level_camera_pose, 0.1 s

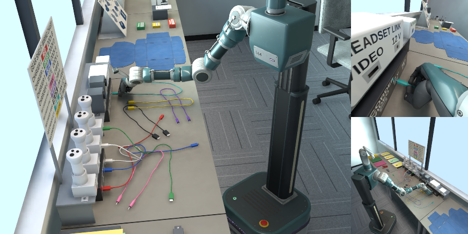R -357 1150 1894, -50 87 -4, -7 0 100, 0, tips 18 36 106, 18 57 108, 6 43 74, -10 40 66, -22 39 59. Base. Camera 1168, -3 57 82, 100 5 0
R411788724450587496493500600000t500500500i500500500m500500500r500500500l500500500 B500500500

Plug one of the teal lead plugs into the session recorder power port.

R411787723t500501500i501495500m500501500l501500499
